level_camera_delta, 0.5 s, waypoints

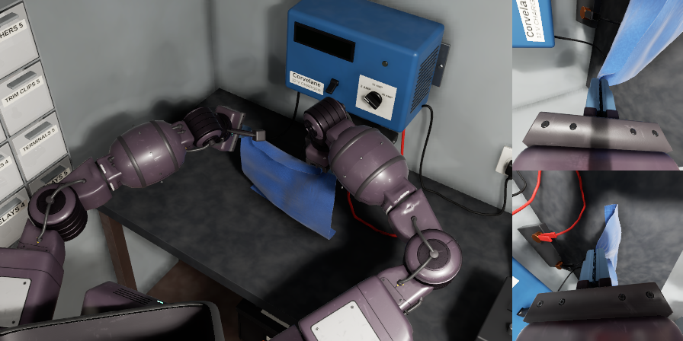R 160 948 1003, 14 97 22, -59 26 -77, 2. L -40 952 1135, 47 59 66, -32 81 -50, 2. Camera 1198, 0 69 72, 100 1 0

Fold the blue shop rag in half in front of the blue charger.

R475527466490484502499 L478523468472513534498
